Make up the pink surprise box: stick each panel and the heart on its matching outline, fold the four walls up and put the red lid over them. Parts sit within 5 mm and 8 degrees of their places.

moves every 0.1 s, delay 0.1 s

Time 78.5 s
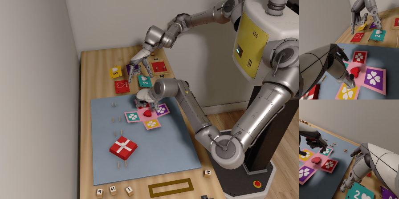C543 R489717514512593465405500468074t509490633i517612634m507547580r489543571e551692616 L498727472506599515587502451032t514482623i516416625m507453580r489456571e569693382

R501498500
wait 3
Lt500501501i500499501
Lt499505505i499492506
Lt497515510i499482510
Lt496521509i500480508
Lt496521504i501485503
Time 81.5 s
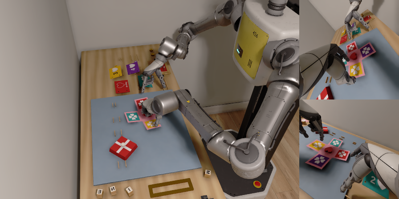C543 R506730509512593465405500469074t509490633i517612634m507547580r489543571e561705613 L505728453498600505550505413039t512487634i516412635m507453580r489456572e577677364

hold
R501499500 L501500500
hold
hold
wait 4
R500508500 L500508501
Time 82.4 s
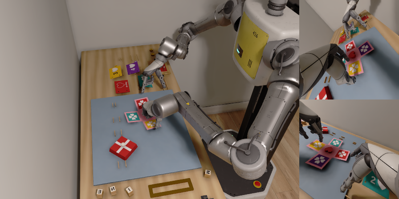C543 R506730508512593465405500469074t509490633i517612634m507547580r489543571e561705613 L505729452498600505548506412039t512487634i516412635m507453580r489456572e578677364

R499517500 L500517501499501501500
R500519499 L500518502
R501514498 L500513503500500500500
R503507495 L499507505
R504501493e497502495 L499501507
